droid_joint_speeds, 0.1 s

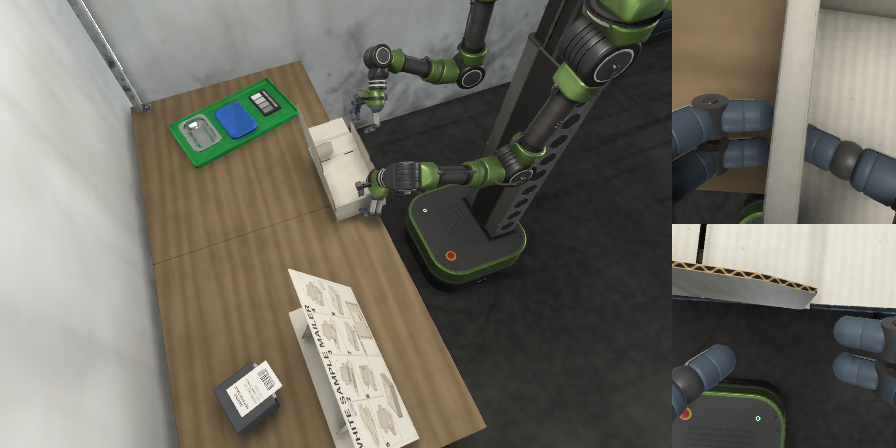R joints 9 -9 124 44 -100 75, 472 -196 55, 45 2 -89, 16 -99 6, 53, tips 0 -36 133, 12 35 134, -12 35 134. L joints -5 5 104 38 -79 88, 591 115 27, 47 1 -88, 1 -100 0, 9, tips 0 12 126, 12 -14 129, -12 -14 130. Torso joints 632. Base. Camera 856 775 1114, -13 -50 -86, -94 34 -5

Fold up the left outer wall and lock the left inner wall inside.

[0.00, 0.00, 0.00, 0.00, 0.00, 0.00, 0.58, 0.000, 0.000, 0.000, 0.000, 0.000, 0.000, 0.000, 0.000, 0.000, 0.00, 0.00, 0.00, 0.00, 0.00, 0.00, 0.92, 0.000, 0.000, 0.000, 0.000, 0.000, 0.000, 0.000, -0.013, -0.002, 0.000, 0.000, 0.000, 0.00]
